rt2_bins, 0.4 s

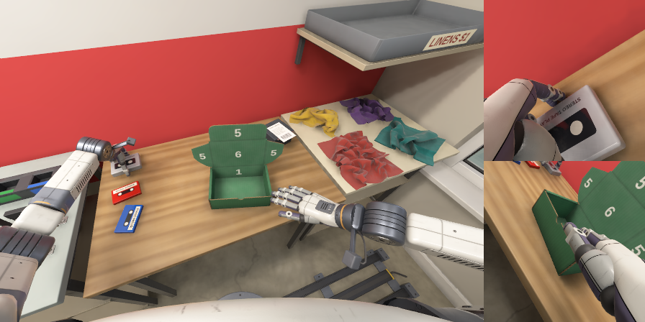R 343 -186 835, 13 15 -98, 64 74 20, 29, tips 56 104 74, 27 144 97, 4 153 102, -18 144 98, -40 123 85. L 663 471 755, 0 -1 -100, -91 -40 1, 96, tips 15 12 123, 24 -106 124, 7 -106 125, -10 -40 67, -21 -39 59. Base. Camera 127 -4 1380, 64 -3 -76, -5 -100 0

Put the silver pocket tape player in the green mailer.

0 128 128 128 128 128 128 176 128 128 128 128 128 128 128 128 128 128 128 128 128 128 128 128 128 128 128 128 128 30 128 119 129 128 136 129 128 135 128 128 128 128 128 128 128 128 128 128
